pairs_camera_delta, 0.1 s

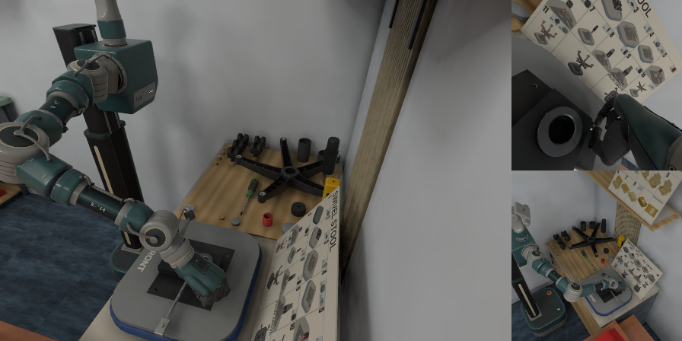R -114 313 684, -6 89 45, 97 16 -20, 0, tips 18 37 106, 19 57 108, 6 44 64, -10 42 57, -21 41 52. Base. Camera 1429, 2 -82 -57

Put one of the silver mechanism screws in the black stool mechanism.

position x=+0 y=+1 z=+1 thumb thumb_x=+0 thumb_y=+4 thumb_z=-2 index index_x=+1 index_y=-4 index_z=-2 middle middle_x=+0 middle_y=+0 middle_z=+0 ring ring_x=-1 ring_y=+0 ring_z=+0 little little_x=+0 little_y=+0 little_z=+0 | base forward=+0 left=+0 turn_left=+0.0
